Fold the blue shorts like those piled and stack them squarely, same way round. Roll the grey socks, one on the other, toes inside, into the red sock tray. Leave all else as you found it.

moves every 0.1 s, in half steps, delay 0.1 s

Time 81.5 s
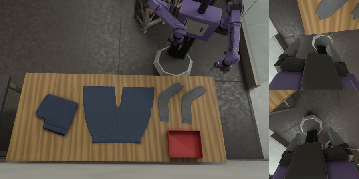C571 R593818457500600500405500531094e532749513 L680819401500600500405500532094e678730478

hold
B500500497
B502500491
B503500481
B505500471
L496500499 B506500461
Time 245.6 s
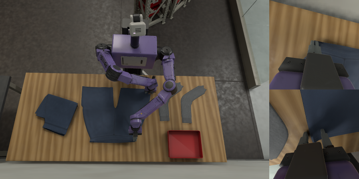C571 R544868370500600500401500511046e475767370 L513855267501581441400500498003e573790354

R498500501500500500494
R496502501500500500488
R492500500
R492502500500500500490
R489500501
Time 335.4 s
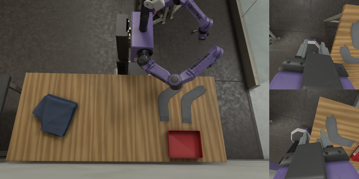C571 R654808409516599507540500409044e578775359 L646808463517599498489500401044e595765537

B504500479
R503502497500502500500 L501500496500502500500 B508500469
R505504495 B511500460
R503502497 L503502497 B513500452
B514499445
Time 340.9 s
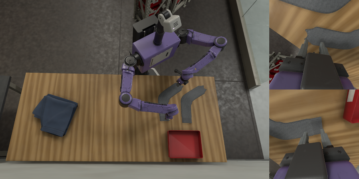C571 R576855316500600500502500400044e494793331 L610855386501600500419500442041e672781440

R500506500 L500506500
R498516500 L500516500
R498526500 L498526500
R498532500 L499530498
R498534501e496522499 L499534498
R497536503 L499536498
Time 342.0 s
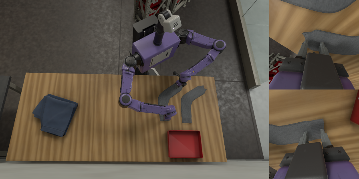C571 R575866316500600500502500400044e493799331 L610866385501600500418500442041e671787437

hold
R500502500500500500497
hold
hold
hold
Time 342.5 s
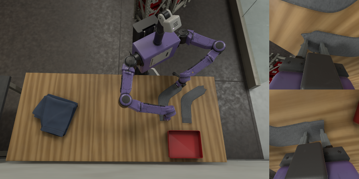C571 R575868316500600500502500400041e493800331 L610868385501600500418500442041e671788436

R500502500
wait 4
L502500499
hold
hold
hold
R500502502500500500492 L497500497500500500492
R500502506500500500490 L495500497500500500490
R500502508500500500494 L493500494500500500495
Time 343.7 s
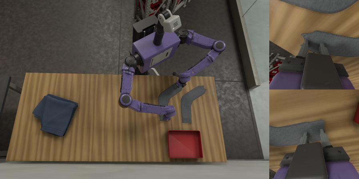C571 R575868316500600500502500400032e493800331 L610868385500600500418500442031e671787436

R500502510500500500490 L493500494500500500490
R500502510 L493502494
R500502510500500500495 L493502494500500500495
R500502510 L491500496
R500502508500500500493 L491500496500500500494
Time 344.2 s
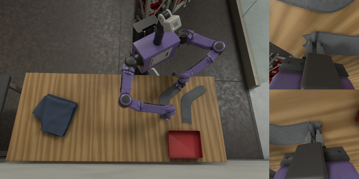C571 R575868318500600500502500400017e493799331 L608868384501600500418500442016e670787434

R500502510 L491500494
R500502510500500500497 L493500494500500500496
R500502510 L493500494
R500502508500500500503 L493500494500500500504
R500502506
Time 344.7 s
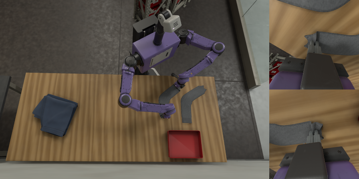C571 R575868320500600500502500400005e493799331 L607868383501600500419500442004e669787432

hold
L500500500500500502497
R500502502502500500495
hold
R500502502
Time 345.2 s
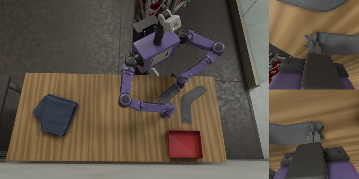C571 R575868321500600500501500400004e493799331 L606868382500600500419500442003e669787432

L498500500
L498500500500500498490
hold
hold
hold
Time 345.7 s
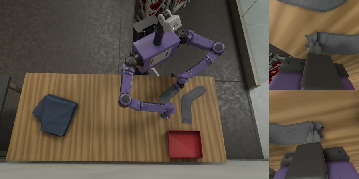C571 R575868321500600500501500400004e493799331 L606868382501600500419500442003e669787432

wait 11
R500496500 L502496500
R500490500 L502490500e506502508
R502484500 L502482499
R504480501 L504478499
R506476501 L506476500
R508474500 L508476500
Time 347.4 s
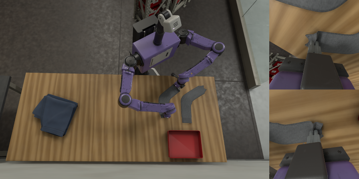C571 R575865321500600500502500400004e493798331 L607865382501600500419500442003e669786433

R511474499 L510476500
R511474499 L511474499
R513474499e513492499 L513472497
R515472500e513492499 L515472498
R516470500500502500500e513494499 L519470499
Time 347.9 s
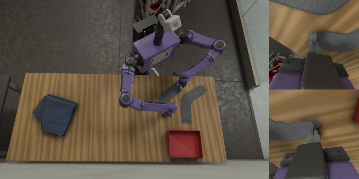C571 R577860321500600500501500400004e495795331 L609860382501600500419500442003e670783436

R521468499 L523468498500502500500
R525466498 L528466497e509494523
R530464497 L532466496
R533464498 L536464495502502500500
R538464497500502500500 L542466496
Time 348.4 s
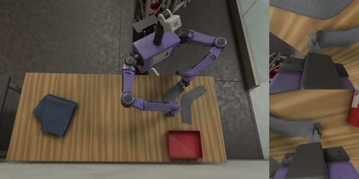C571 R582853320500600500501500400004e500793331 L614853381500600500418500443003e672781441

R542470498 L545470495
R544476497 L549478496500502500500
R546486497498502500500 L551486494
R548494498 L553494495500502500500
R552498497498504500500 L555498493e512516526
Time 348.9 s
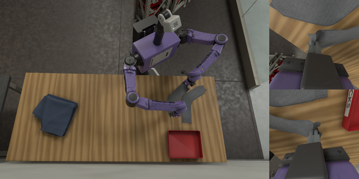C571 R591848320500600500500500400004e509790332 L624848380500600500417500444003e674780447

R555500495 L559500494500502498500
R557500496e555508510 L562500493500504498500
R555500495500502498500 L562500493
R552500497 L557500494
R548502498500502498500 L553502495500502500500
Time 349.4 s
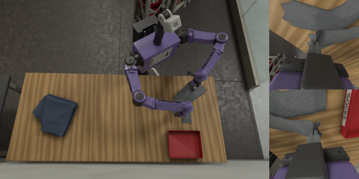C571 R602848319500600500498500400004e520791334 L636848378500600500416501445003e676783452

R544508499 L549508496
R540516498498502500500 L547516495
R538522497 L542522496500502500500
R536528497500502500500 L538526495
R532528498500502500500 L536528497
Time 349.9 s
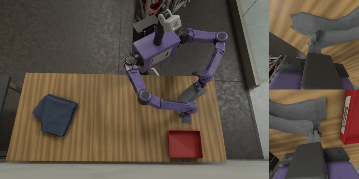C571 R611851318500600500497500400004e530792336 L645851377500600501416500446003e677785454

R529528499 L532528496
R527526499 L530526497
R525524498500502500500 L528524497498502500500e504522507
R521522497 L523524498
R521522499 L523522498
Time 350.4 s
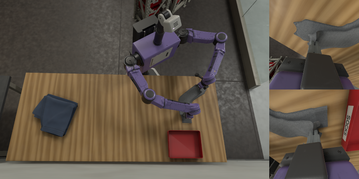C571 R616856318500600500496500400003e536796340 L652856377500600500415500447003e678789456

R519520499 L521520499
R516520500 L519518499
R515518500 L517518498
R515518500499502498500 L515518498
R513516499 L513518499500502500500
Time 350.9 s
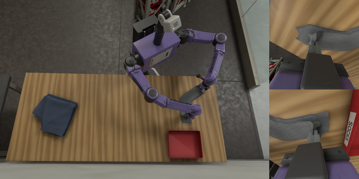C571 R620860317500600500495500400004e541798342 L656860376500600500415500447003e678791456

R511516499e513516507 L511516499
R509514498e516518510 L511514499e498508500
R506514500 L509512498
hold
R504504501
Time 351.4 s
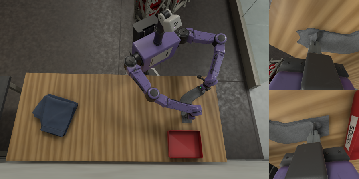C571 R622864317500600500494500400004e543801343 L658864376500600500415500448003e678792456

hold
hold
hold
R498504500 L500504502
R498508500 L500508502
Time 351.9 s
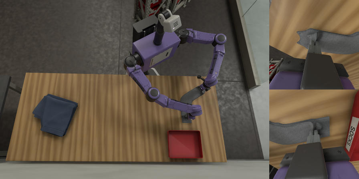C571 R622864317501600500494500400003e543801343 L658864376500600500415500448003e678792456

R498512501 L498512501
R498514501 L498514501
R498514501 L498516501
R498514500500500502510 L500514502500500500510
R499510498500500500507 L501510502500500500507
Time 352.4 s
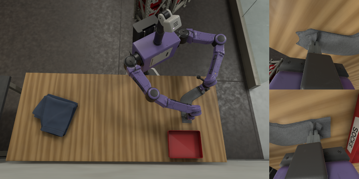C571 R622867317500600500494500400013e543802343 L658866376500600500415500448011e678793456

R501506496500500500505 L503504503500500500507
R500502494 L507502504
R499502489500500500508 L509500504500500500508
R499502487 L511500505
R499502487500500500507 L511500507500500500507
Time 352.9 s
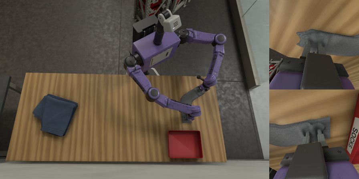C571 R622867316500600500494500400026e543802344 L659867377500600500415500448026e678793457

R499502487 L509500506
R499502487500500500506 L509500506500500500506
R499502487 L509500504
R499502489500500500505 L509500504500500500505
R499502489 L507500504
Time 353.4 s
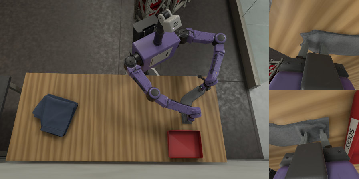C571 R622867314500600500494500400043e544802345 L661867378500600500415500448044e679793458

R500502492500500500503 L507500504
hold
R499502496 L504500501
hold
L502500500500500500503
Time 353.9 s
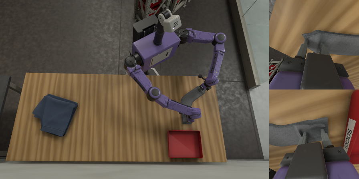C571 R622867312500600500495500400046e545802345 L662867379500600500415500448044e679793459

R500502498
hold
L500500500502500500497
hold
hold
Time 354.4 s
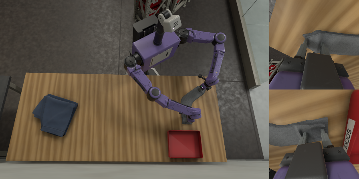C571 R622867312500600500495500400046e545802345 L662867379500600500415500448044e679793459

hold
hold
R498486500 L500502500
R498468500 L500504500
R496452499 L500504500500500500503
R494442500 L498504500500500500494
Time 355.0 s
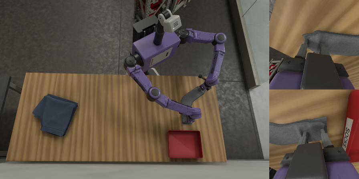C571 R621863312500600500494500400046e544800344 L663867379500600500414500448047e679793459

R489438501e481472487 L498502500498500500490
R484436500e477476484 L497502497500500500490
R473436500500500498500e461470476 L495500497500500498497
R462436497e445468472 L495500497500500498492
R447436497501500496500e433464465 L493500496
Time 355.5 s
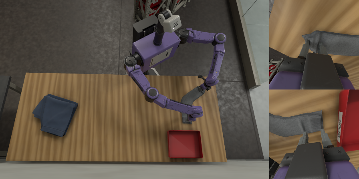C571 R618850312501600499494500400046e538794340 L662867378500600500415500448027e679794458

R437436497501500496500e420466466 L493502496500500500497
R424436498501500496500e412468466 L493502496
R419438496501500496500 L493502496500500500494
R414442497501500496500 L493500496
R414444497501500496500 L493500496500500500495
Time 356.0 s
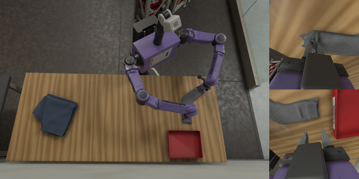C571 R603838312505600499494499400046e519788334 L660867378500600500415500448018e678793457

R416446498501500496500 L493502496
R418448498501500496500e413482493 L495502497500500500496
R420452499501500496500 L493502496
R422454497501500496500 L493502496500500500497
R422456497501500496500
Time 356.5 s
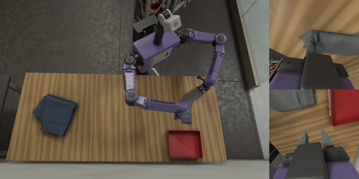C571 R586827311508600499494499400046e501783332 L659867377500600500414500448007e678793456

R424460498501500496500 L497500497
R426464498501500496500
R428468499501498496500e429502511
R433472498501500496500
R436474499501500496500
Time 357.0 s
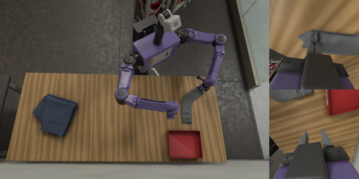C571 R571820311512599499495500400046e486782334 L659867376500600500414500448007e678793456

R443478498
R451482498500500498500 L500502500
R467488500
hold
hold
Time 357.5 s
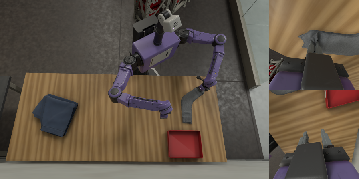C571 R562816311514599499494500400046e478782337 L659867376500600500414500448007e678793456

hold
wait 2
L498494500503500495500
L498486500507500489500e496496483
L497480497508500484500
L497476497511500480500
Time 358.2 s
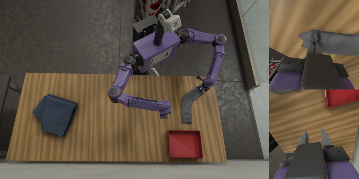C571 R562816311514599499495500400046e478782337 L658866376503600502415504448007e678792454

L495476497514500479500
L495478497514500477500
L493480494516500475500
L493482494516500475500
L491486496516500475500
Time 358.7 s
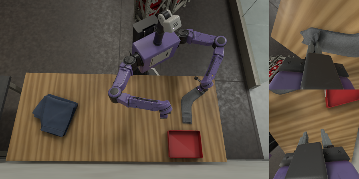C571 R562816311514599499494500400046e478782337 L657862376519598512417522449007e674787445

L491488496514500477500
L493492496512500478500e478486455
L495494497511500482500
L497496497507500487500
hold
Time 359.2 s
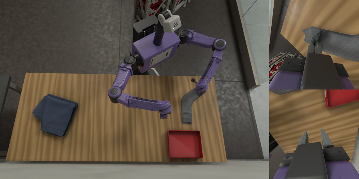C571 R562816311514599499494500400046e478782337 L656860375533592520421539452006e670783436

hold
hold
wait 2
L498502501
hold
hold
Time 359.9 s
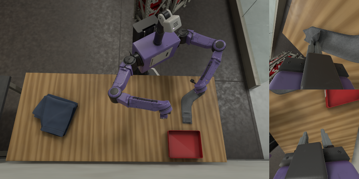C571 R562816311514599499494500400046e478782337 L655860375535591521422541453006e670783435

hold
L498500500503500495500
L496498499507500489500
L495498497510500484500
L491498494511500480500
L489500493514500479500
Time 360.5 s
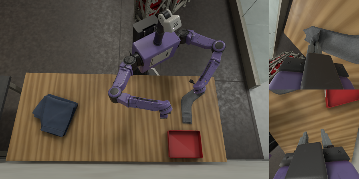C571 R562816311514599499494500400046e478782337 L655860374540588525425547454006e667781430

L489500493515500475500
L487502493517500473500e454496443
L485502492515500473500e450498442
L485504492517500473500
L485506492515500473500
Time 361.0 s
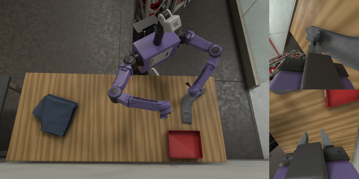C571 R562816311514599499494500400046e478782337 L652860373555577534435564460006e657780419

L485508492515500475500
L486510490514500477490
L487510493514502479500
R500500500 L489510493511500482509
L495504497
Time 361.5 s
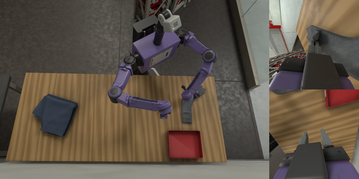C571 R562816311514599499494500400046e478782337 L650862371567562541447578468007e646781409

L500498500503500495506
L503494503
L503490503
L493486496e498496500
L481480487e487492495
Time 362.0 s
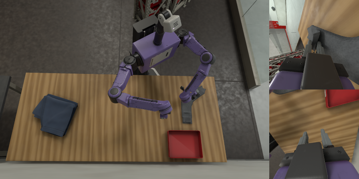C571 R562816311514599499495500400046e478782337 L650861371569559542450581470020e644780408

L471476483e480492491
L469472482500500500504
L477472486497500505500
L487472493493500513500
L495472497489500518500
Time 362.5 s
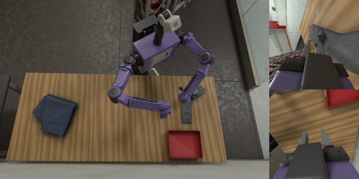C571 R562816311514599499494500400046e478782337 L645856368568560541449580469024e642777408

L500472500486500521505
L500474500486500523500
L502476500484500525500e553488544
L501484502483500527500e557500545
L505492503483500527503
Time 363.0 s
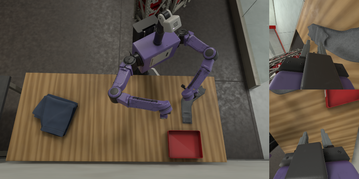C571 R562816311514599499494500400046e478782337 L644851368558574535437568462029e651774416

L511500507483500529500
L516502510485500527500
L521502514483500529500
L525502515483500527500
L529504517483498529500e558528572
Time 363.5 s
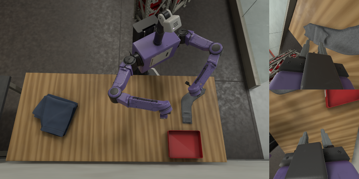C571 R562816311514599499495500400046e478782337 L647851370542587525425549455032e663776427

L530504520483498527503e555532576
L532504520485500527500
L532502520485500527504
L531502518485500525500
L529504517485500525500
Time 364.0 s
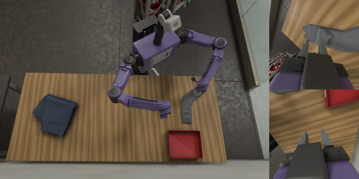C571 R562816311514599499495500400046e478782337 L653851373524596515418528450036e673782443

L527508517486500523500
L525512516486500521500
L521518514487500519500
L522520512487500519500
L520520511489500518500
